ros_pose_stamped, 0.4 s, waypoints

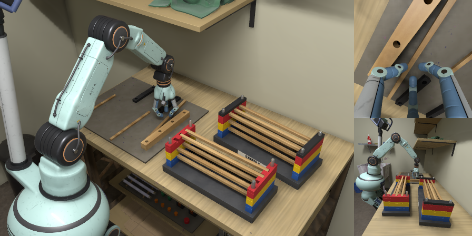R 491 59 43, 0 0 -100, -19 98 0, 28, tips 0 -22 146, 19 11 147, -19 11 147. Base. Camera -426 -884 1033, 57 55 -61, 67 -74 -4
pose: {position: {x: 0.4914, y: 0.0590, z: 0.0432}, orientation: {x: 0.096, y: -0.995, z: 0.000, w: 0.000}}
gripper: {position: 0.0277}
thumb: {thumb_x: 0.0000, thumb_y: -0.0216, thumb_z: 0.1464}
index: {index_x: 0.0191, index_y: 0.0108, index_z: 0.1468}
middle: {middle_x: -0.0190, middle_y: 0.0110, middle_z: 0.1465}
base: {forward: 0.0000, left: 0.0000, turn_left: 0.000}

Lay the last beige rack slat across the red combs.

pose: {position: {x: 0.4911, y: 0.0582, z: 0.0241}, orientation: {x: 0.096, y: -0.995, z: 0.000, w: 0.000}}
gripper: {position: 0.0278}
thumb: {thumb_x: 0.0000, thumb_y: -0.0215, thumb_z: 0.1464}
index: {index_x: 0.0185, index_y: 0.0111, index_z: 0.1467}
middle: {middle_x: -0.0191, middle_y: 0.0110, middle_z: 0.1465}
base: {forward: -0.0001, left: 0.0000, turn_left: 0.000}
